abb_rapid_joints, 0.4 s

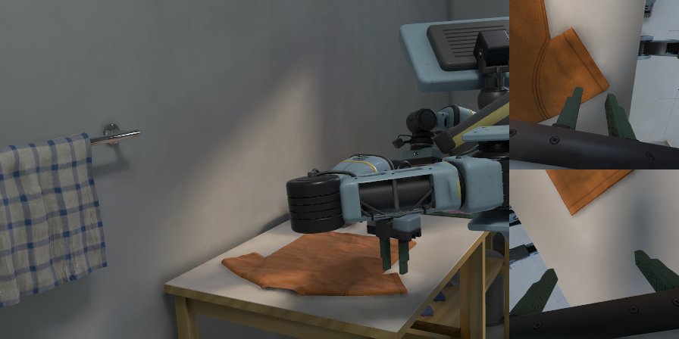R joints 97 72 -54 121 104 -92 -23, 413 -303 875, -8 31 -95, 94 -30 -18, 110. L joints 120 43 -93 142 85 -88 -4, 321 151 809, -1 0 -100, -97 23 1, 33. Torso joints 311. Base. Camera -145 1328 1280, 57 -80 -18, -82 -56 -7
T_ROB_R: MoveAbsJ [96.6,72.5,-54.3,120.7,104.4,-92.4,-23.1], vmax, fine, tool0;
T_ROB_R: g_MoveTo 110.0;
T_ROB_L: MoveAbsJ [120.1,43.5,-93.3,142.4,84.8,-88.4,-4.3], vmax, fine, tool0;
T_ROB_L: g_MoveTo 32.9;
Set_torso [311.4];
Set_base [0.0,0.0,0.0];

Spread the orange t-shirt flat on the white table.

T_ROB_R: MoveAbsJ [112.0,58.8,-71.7,123.4,100.1,-91.2,-37.2], vmax, fine, tool0;
T_ROB_L: MoveAbsJ [120.2,43.5,-93.2,142.5,84.9,-88.4,-4.3], vmax, fine, tool0;
Set_base [-0.1,0.3,0.0];
